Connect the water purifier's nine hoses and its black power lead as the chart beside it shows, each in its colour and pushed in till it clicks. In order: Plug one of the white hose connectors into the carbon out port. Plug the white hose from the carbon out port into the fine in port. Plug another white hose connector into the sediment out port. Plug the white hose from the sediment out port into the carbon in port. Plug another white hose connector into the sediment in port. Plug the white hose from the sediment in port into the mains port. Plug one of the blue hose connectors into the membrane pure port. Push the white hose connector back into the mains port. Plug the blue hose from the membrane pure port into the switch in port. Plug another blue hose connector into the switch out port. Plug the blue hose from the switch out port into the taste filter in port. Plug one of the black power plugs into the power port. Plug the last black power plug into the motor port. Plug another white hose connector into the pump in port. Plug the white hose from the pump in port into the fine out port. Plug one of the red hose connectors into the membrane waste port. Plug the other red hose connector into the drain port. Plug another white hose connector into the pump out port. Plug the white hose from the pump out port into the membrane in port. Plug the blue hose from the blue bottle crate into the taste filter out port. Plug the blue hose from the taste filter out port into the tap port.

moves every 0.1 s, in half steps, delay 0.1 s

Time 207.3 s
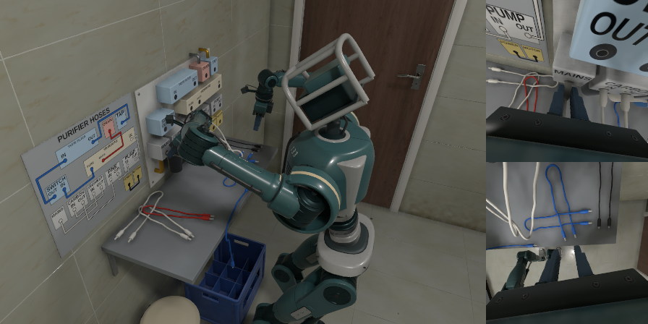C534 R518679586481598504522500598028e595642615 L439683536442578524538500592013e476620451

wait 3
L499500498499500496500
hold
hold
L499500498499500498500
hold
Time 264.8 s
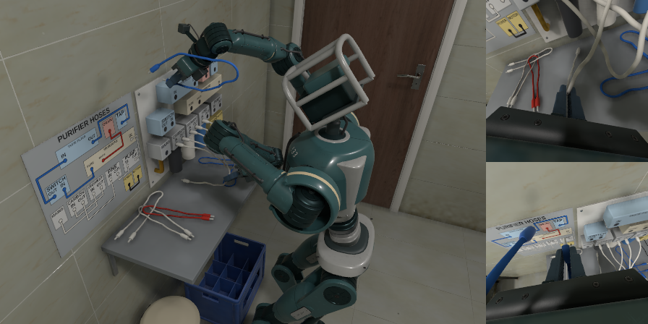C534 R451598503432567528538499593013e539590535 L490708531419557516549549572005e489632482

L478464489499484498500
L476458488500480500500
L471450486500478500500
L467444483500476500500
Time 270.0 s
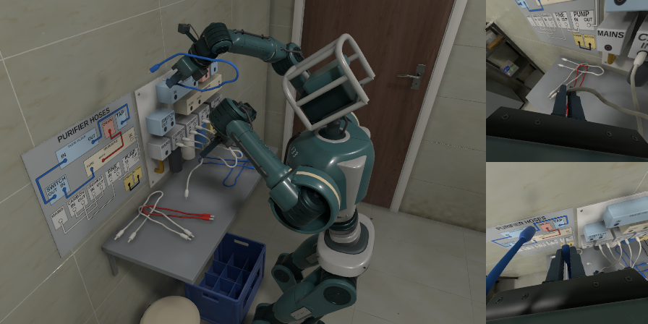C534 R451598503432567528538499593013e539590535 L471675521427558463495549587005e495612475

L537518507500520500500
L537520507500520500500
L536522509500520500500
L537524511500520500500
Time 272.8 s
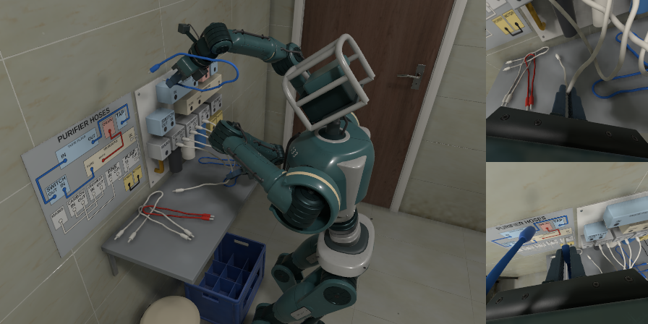C534 R451598503432567528538499593013e539590535 L492709537419557513547549573016e492635486

hold
hold
hold
hold
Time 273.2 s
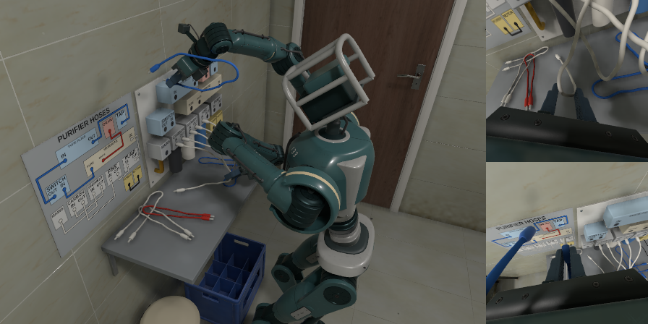C534 R451598503432567528538499593013e539590535 L492709537419557513547549573030e492635486

hold
L502498499
L512490497
L526482496
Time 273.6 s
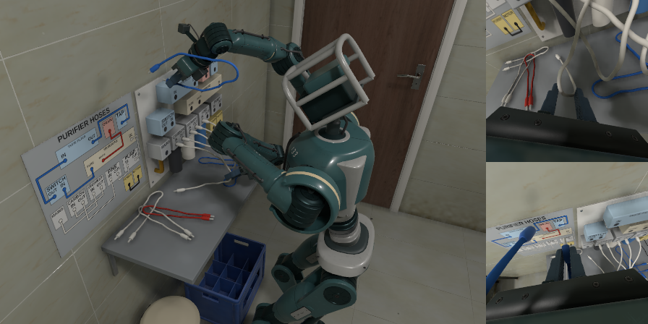C534 R451598503432567528538499593013e539590535 L492709536419557513547549573030e492635486

L535476495
L534474493
L524474484504494494500
L510474477511488489500
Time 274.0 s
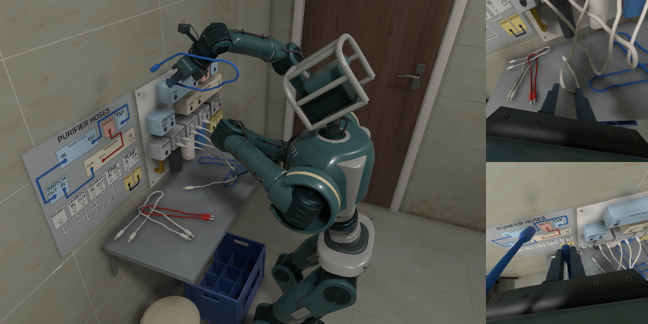C534 R451598503432567528538499593013e539590535 L499704535419558513547549574030e494633487

L496478474514484486500
L489480472516484485500
L488482470516482485500e469488461
L486482471516482485500
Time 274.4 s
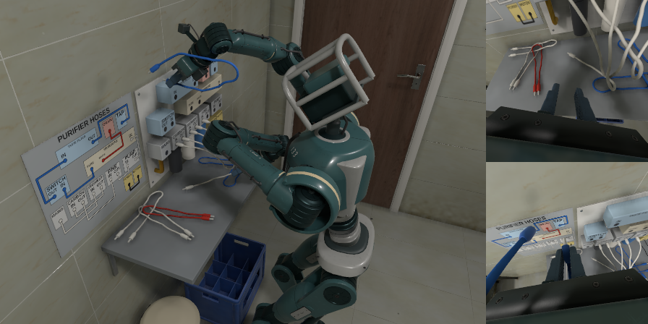C534 R451598503432567528538499593013e539590535 L498699529425565511542535583030e488631481

L487482473516484487500
L487482473518484486500e476480456
L486482471518484486500e484466455
L486480471518484486500e483472453
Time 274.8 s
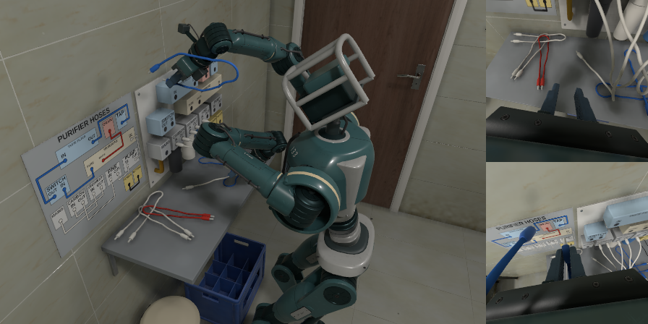C534 R451598503432567528538499593013e539590535 L495694522431572511533518593030e482626469

L487480473518484486500
L488480475517484489500
L489484478513488490500
L491488482512492493500
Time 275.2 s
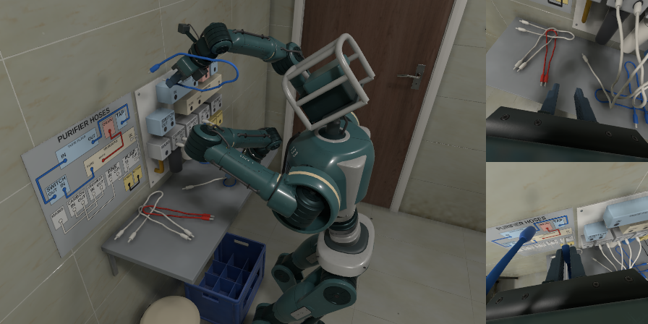C534 R451598503432567528538499593013e539590535 L492690517436576513524504597030e477624459

L494494490
L499498496502498499500
hold
hold
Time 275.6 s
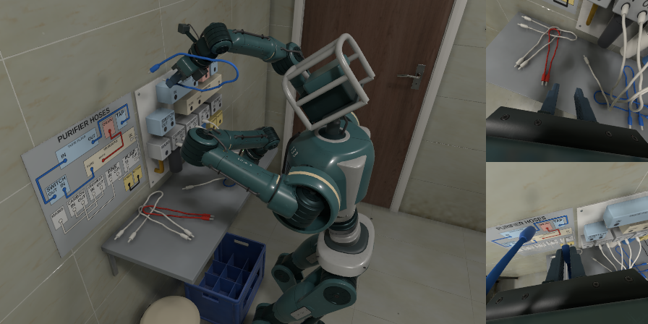C534 R451598503432567528538499593013e539590535 L492690515437576514522500598030e476624457

L487512501499502498516
L472524500499504498500
L456538498499506498500
L447546497499508496500
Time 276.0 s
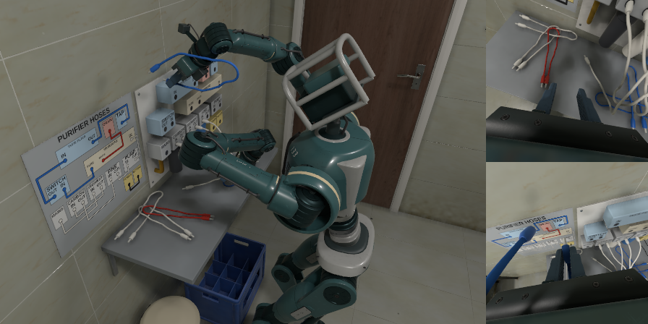C534 R451598503432567528538499593013e539590535 L487694515438577515524500597046e474627453

L442552501499508496500
L440552507499508496500e484530470
L441548515499508496500e490522480
L442542523499506498500
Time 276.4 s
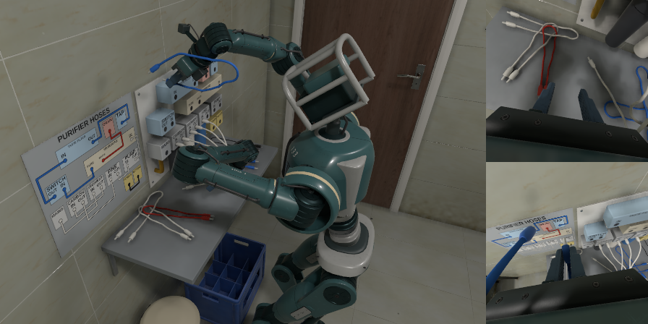C534 R451598503432567528538499593013e539590535 L476704516442579517529501596046e471633448

L448538532
L455532537502502499500
L459528542
L461524543
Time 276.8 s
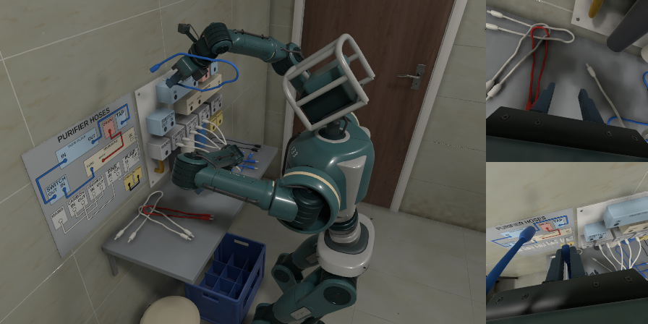C534 R451598503432567528538499593013e539590535 L464713525443580519531500595046e470640450

L461524543e506518530
L463522543
L469518536
L478514526500500500500
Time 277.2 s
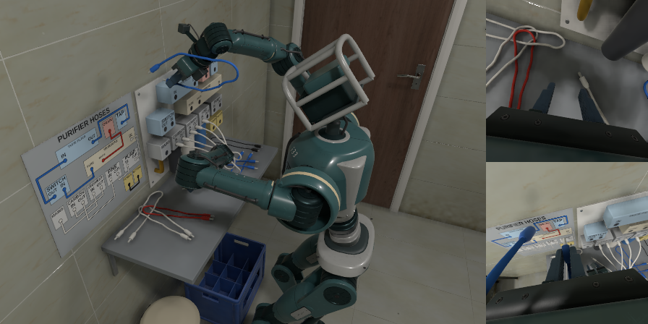C534 R451598503432567528538499593013e539591534 L456717533443580519531500595046e471644456

L486508514
L492504507
hold
L501500502
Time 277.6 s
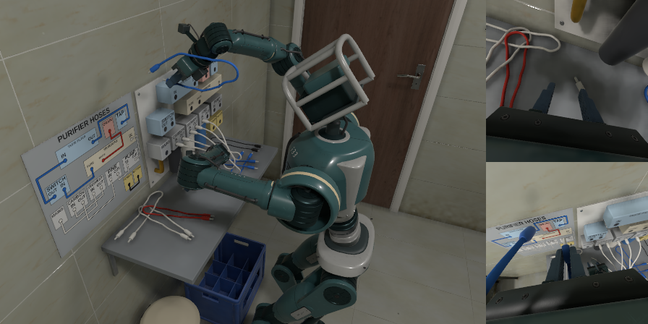C534 R451598503432567528538499593013e539591534 L454719536443580519531500595046e471645457

hold
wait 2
L498506512500500500503
L497514525500498500500
L498518533500496500500
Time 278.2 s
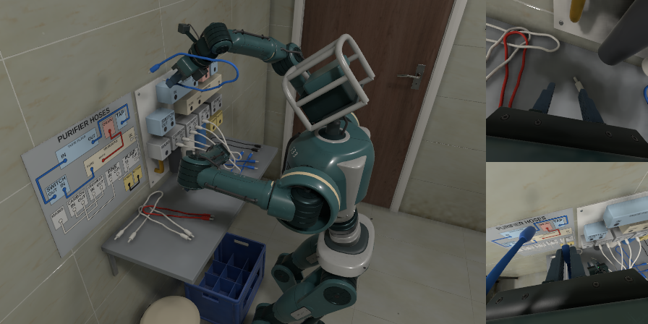C534 R451598503432567528538499593013e539591534 L454720537443580519531500595049e472647460

L499520535
L497522531500498500500
L497524525500498500500e513516527
L497522514500498500500e509514522
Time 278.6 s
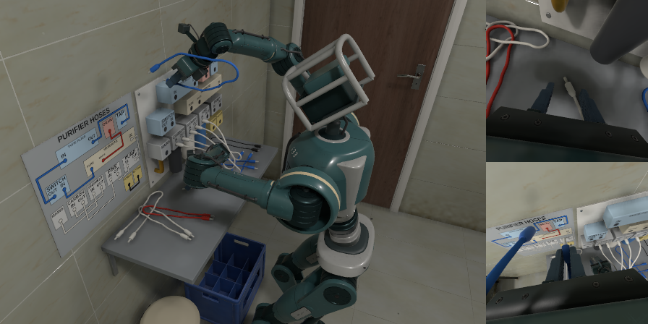C534 R451598503432567528538499593013e539590534 L453724544443580517529500596049e475651467

L497522508e506510510
L497520503
L497516503
L499510503
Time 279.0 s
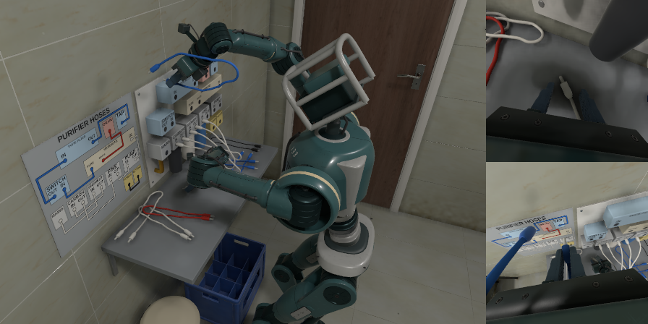C534 R451598503432567528538499593013e539590535 L452728546442580517528500596049e476653468

hold
hold
L502502499500500500460
L502502499500500500460
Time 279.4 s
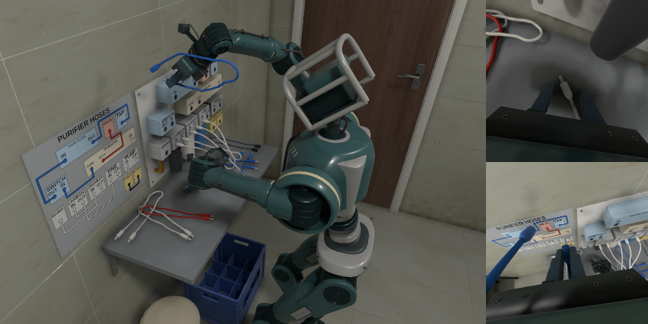C534 R451598503432567528538499593013e539590535 L452729546442580517528500596045e476654469

L500504500500500500460
L498502501500500500464
hold
hold
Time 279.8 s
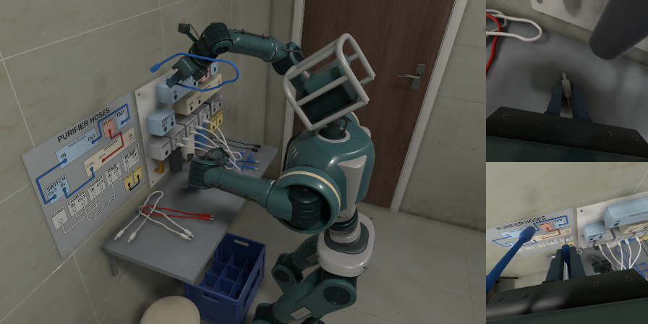C534 R452598503432567528538499593013e539590535 L452729546442580517528500596014e476654469

L499504498
hold
hold
hold
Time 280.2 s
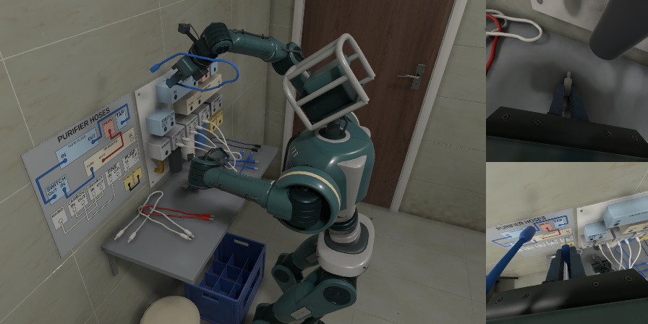C534 R452598503432567528538499593013e539590535 L452729546442580517528500596013e476654469

L499504498499500498500
hold
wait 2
L499502498
L500496494
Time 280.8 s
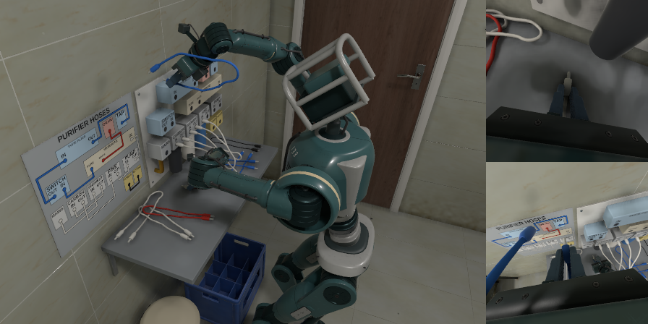C534 R452598503432567528538499593013e539590535 L452729546442580517528500596013e476654469

L500486489
L502478482
L500474474
L499474466
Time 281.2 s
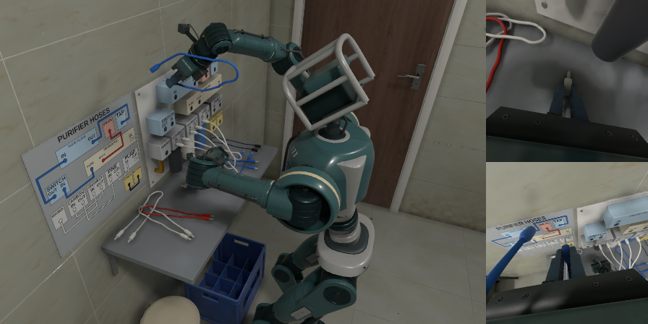C534 R451598503432567528538499593013e539590535 L453726543442580517528500596013e474651465

L500478461
L500482463
L501484470e491478471
L500490483
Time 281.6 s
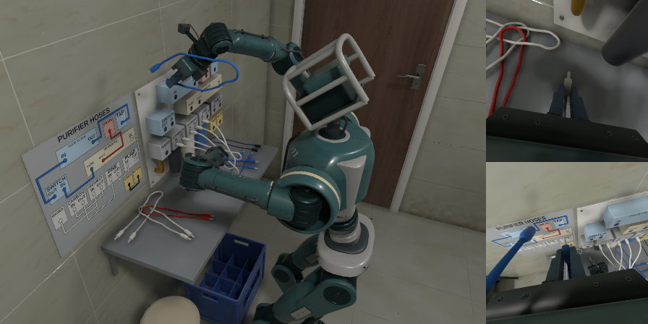C534 R451598503432567528538499593013e539590535 L453722535442580517528500596013e471647458

hold
hold
hold
hold
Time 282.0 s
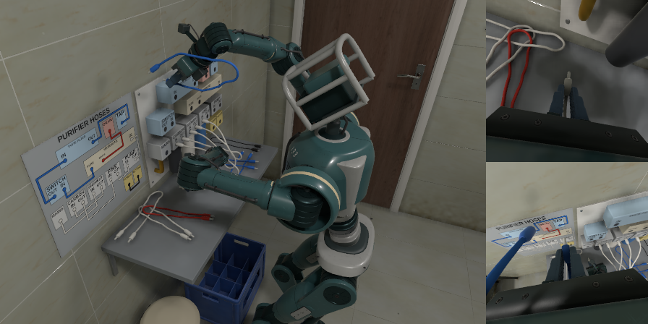C534 R451598503432567528538499593013e539590535 L452721534442580517528500596013e471646457

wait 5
L505490485
L509478468
L511464452
L515458445
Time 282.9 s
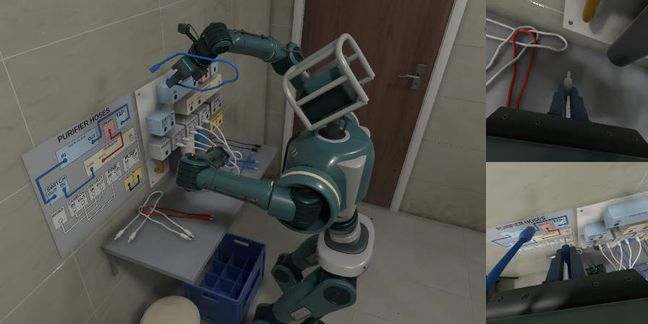C534 R451598503432567528538499593013e539590535 L454718530442580517528500596013e470643451

L516452444500502500500
L515446447500504500500e499454442
L510434461500508500500
L507422475500510500500
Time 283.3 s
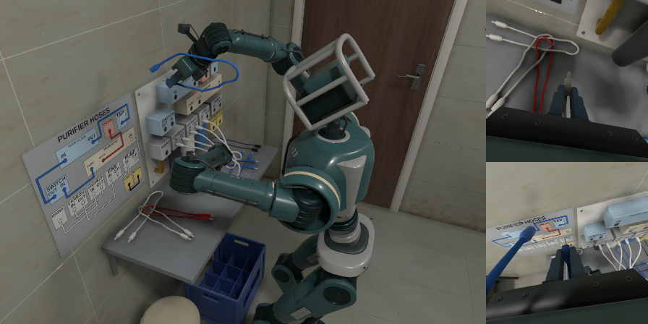C534 R451598503432567528538499593013e539591535 L457707518443580519531500595013e469634439

L503414492498514501500
L501412502498518501500e513454467
L498412512500518500500e515456473
L498418518502518499500e514464481
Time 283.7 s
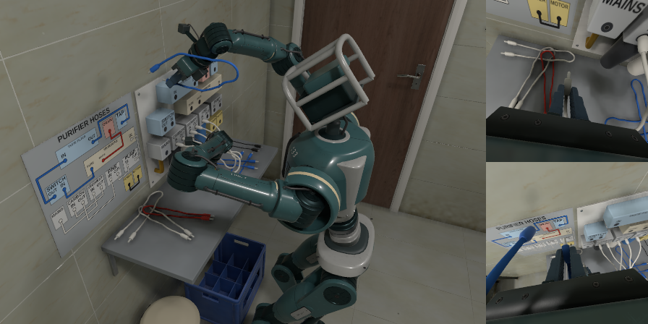C534 R451598503432567528538499593013e539590535 L458688517445580525541500591013e472624432

L495446536500514500500
L489478554500510500500
L477508556
L463520547
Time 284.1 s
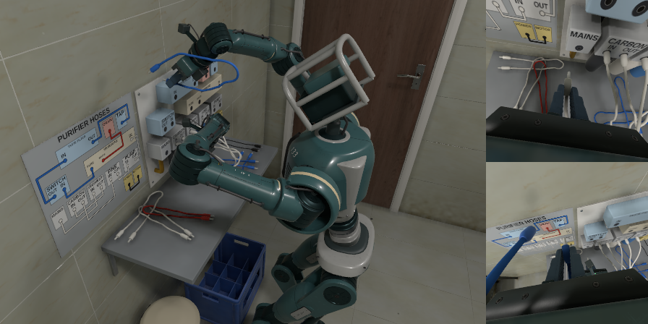C534 R452598503432567528538499593013e539590535 L456679525448580530549500587013e473623437

L461520531
L466514518
L477508507
L486504503
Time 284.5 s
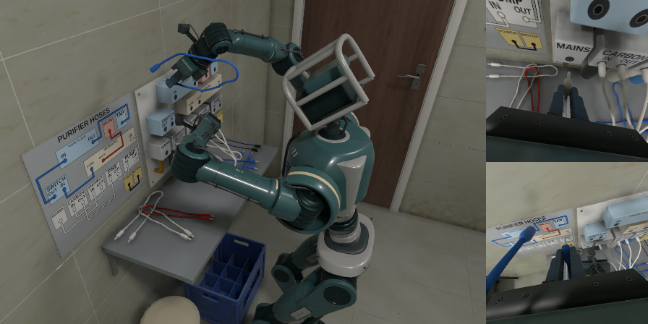C534 R451598503432567528538499593013e539590535 L448683531448580530549500587013e472627441

hold
hold
hold
hold
hold
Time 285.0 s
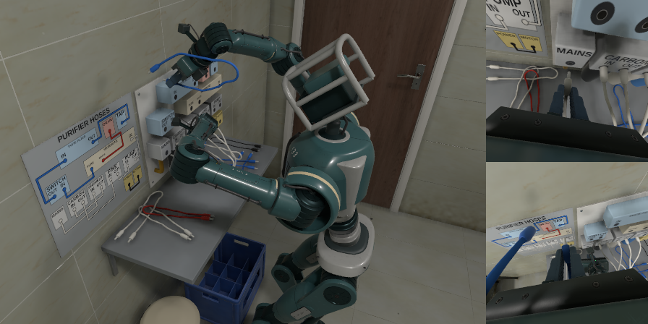C534 R451598503432567528538499593013e539590535 L447683532448580530549500587013e472627441

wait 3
L497498503499498498500
L495498504499494496500
L495498504497492497500
L493498505497490497500
L493498505499490496500
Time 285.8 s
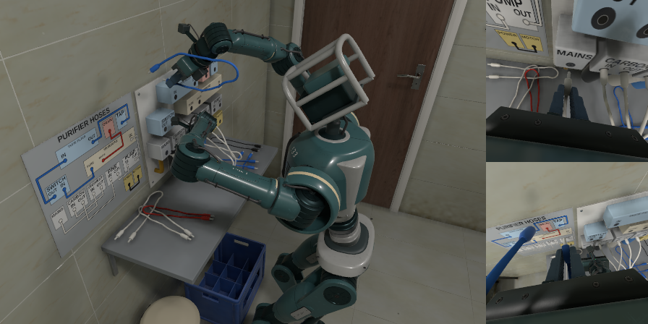C534 R451598503432567528538499593013e539590535 L446683532448581527546500589013e472627443

L493500505498490494500e505494517
L490498506499492496500
L488498507499494498500
L487500505499496498500
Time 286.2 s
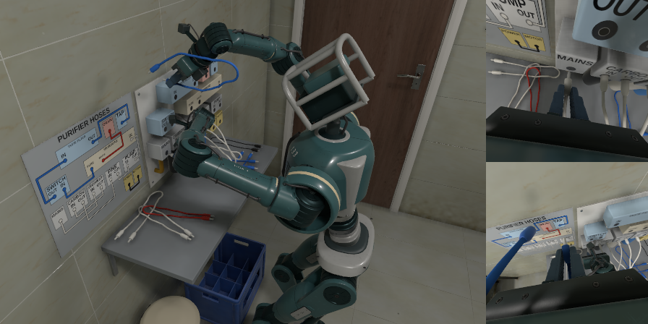C534 R452598503432567528538499593013e539590535 L444682534449583522539500592013e473627448

L487500505
L483500507
L479500506
L479500506
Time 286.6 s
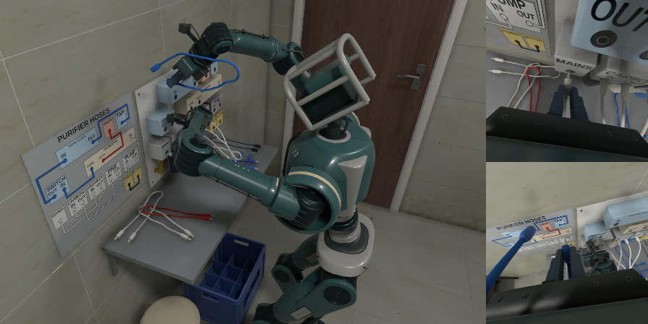C534 R452598503431567528538499593013e539590535 L444682534450584520538500593013e473627449

hold
hold
L494500500502504506500
L509502494502508506500
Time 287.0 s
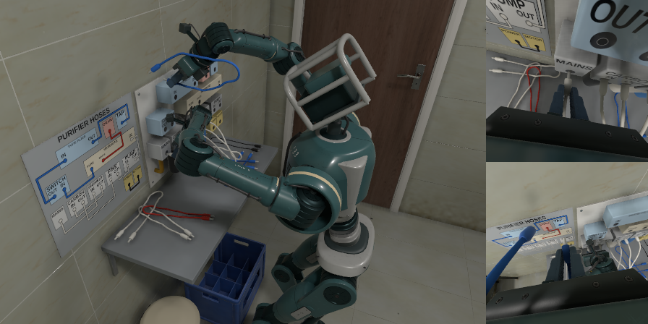C534 R452598503431567528538499593013e539590535 L444682534450584520539501592013e473627448

L518504491501512504500
L523502487500514500500
L518498491500514500500
L510500494500510500500
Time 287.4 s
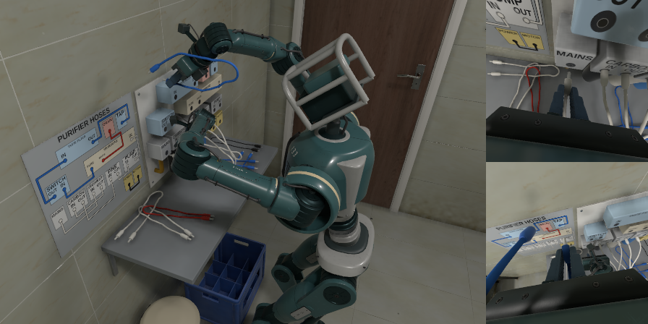C534 R452598503432567528538499593013e539590535 L447683532451583526547501588013e472627443

L506502498500506500500
hold
L502500499
hold
hold
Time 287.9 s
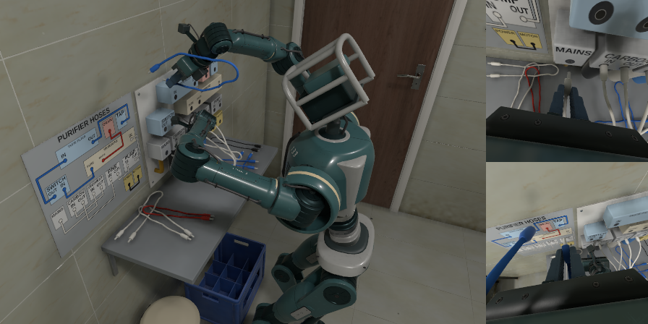C534 R451598503432567528538499593013e539590535 L448683532452583527550501587013e472627442

hold
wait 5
L494500502502496499500
L491498506502492499500
L488498507500490500500
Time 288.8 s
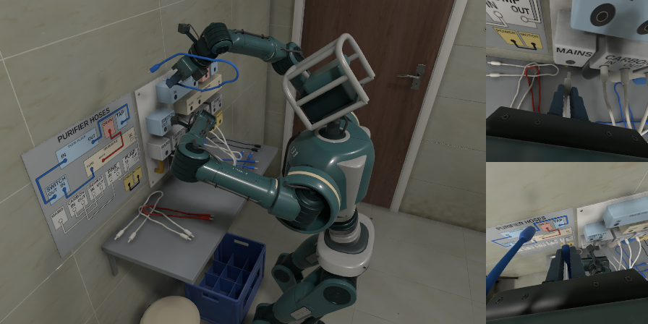C534 R451598503432567528538499593013e539590535 L447683532451583526547500588013e472627443

L488496507500488500500e507492519
L486498508500488500500
L483496507500490500500
L483498507500494500500
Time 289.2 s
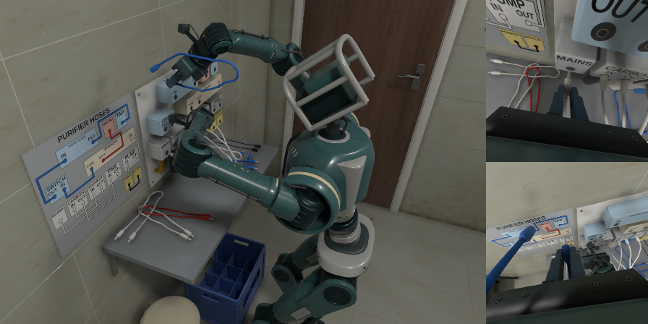C534 R451598503432567528538499593013e539591534 L444682534449583522540500592013e473627447

L485500506
L481500507
L478500509
L481504506
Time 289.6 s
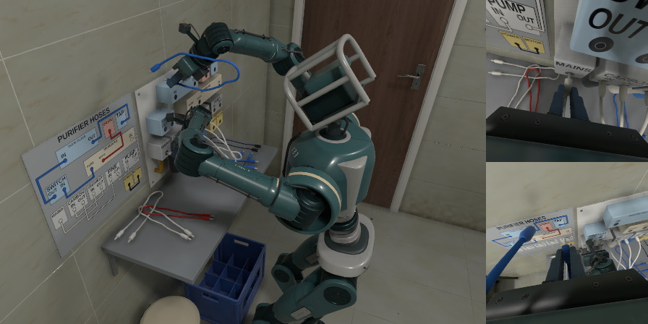C534 R452598503431567528538499593013e539591534 L442682535449584521539500592013e473627449

hold
hold
hold
hold
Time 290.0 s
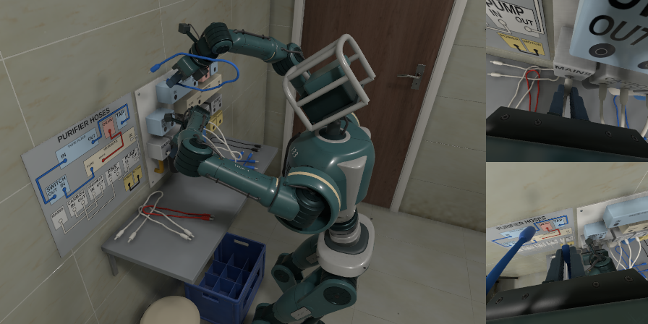C534 R452598503431567528538499593013e539591534 L441682535450584521539500592013e473628449

hold
hold
L486500503
L481500506
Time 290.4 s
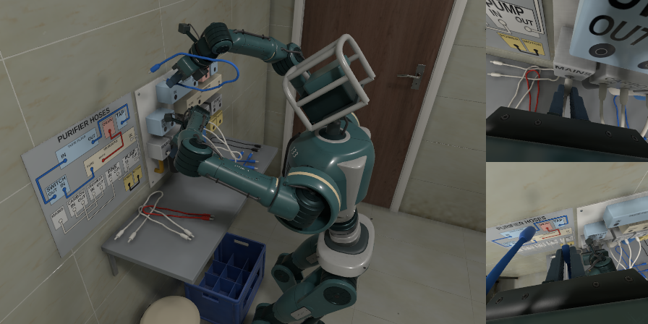C534 R452598503431567528538499593013e539591534 L441682535450584521539500592013e473628449

L475500508
L475500508
L471500509
L466500511
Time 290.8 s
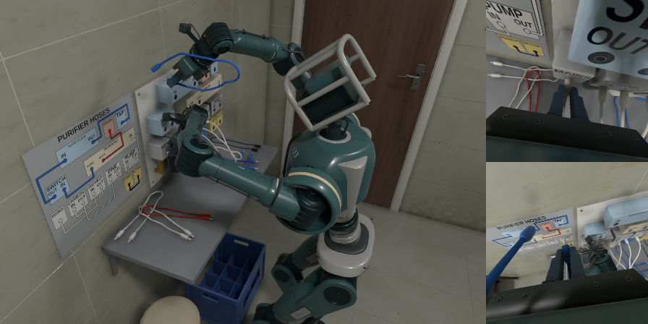C534 R452598502431567529538499593013e539591534 L440682535451585521539500592013e473628450

hold
hold
hold
L477500507
L483500505
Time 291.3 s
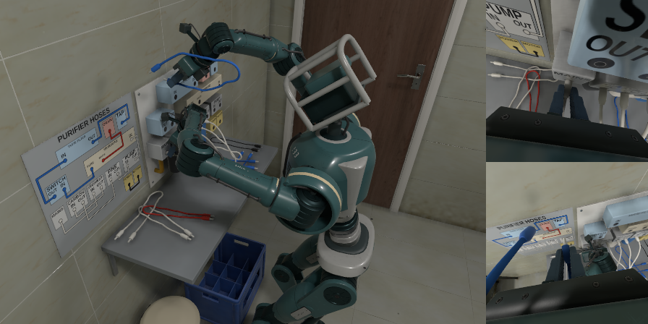C534 R452598502431567529538499593013e539591534 L439682536451585520539500592013e473629451

L488500503505500507500
L493500503
L498500501
L504498499
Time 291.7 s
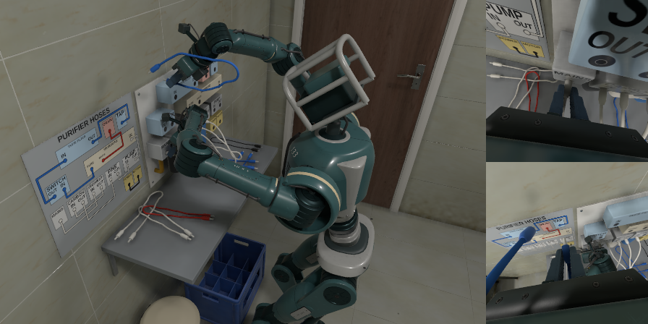C534 R452598503431567528538499593013e539591535 L439682536450584521538500592013e473629450

hold
L504498499
hold
hold
L502500499500500500515
